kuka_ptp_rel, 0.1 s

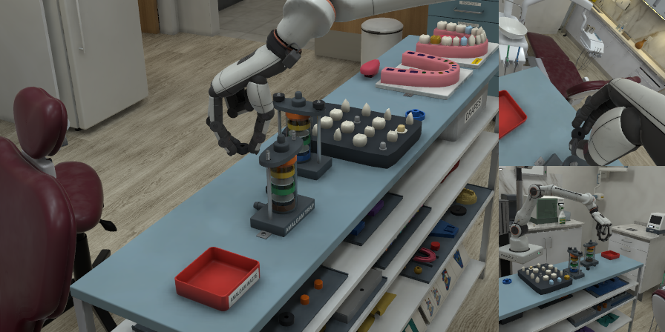R joints -7 21 78 -25 53 5, 764 73 199, -1 0 -100, 99 -12 -1, 18, tips 22 46 176, 34 85 178, 9 85 178, -14 59 80, -31 59 73. Torso joints 482. Base. Camera 558 1311 802, 14 -88 -46, -99 -13 -5

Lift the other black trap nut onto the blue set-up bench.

PTP_REL {A1 -0.44, A2 3.28, A3 -2.72, A4 -0.80, A5 -0.57, A6 1.84}
GRIP(2.6)
